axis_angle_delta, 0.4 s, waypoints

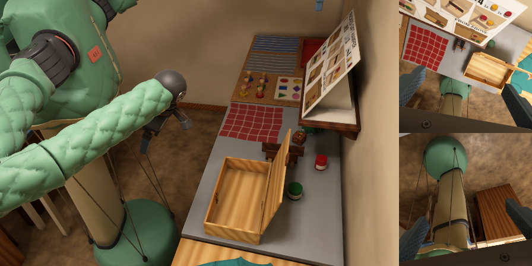R 419 -348 499, -42 11 -90, -22 -98 -1, 110. L 914 39 739, 0 0 -100, 0 -100 0, 110. Base. Camera 706 -1054 1129, -15 74 -65, 99 12 -10

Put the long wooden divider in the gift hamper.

right position: 0.0 0.0 0.0
left position: 0.0 0.0 0.0; rotation: -0.50 -0.87 -0.03 0.1
base: 3.5 -8.5 4.1
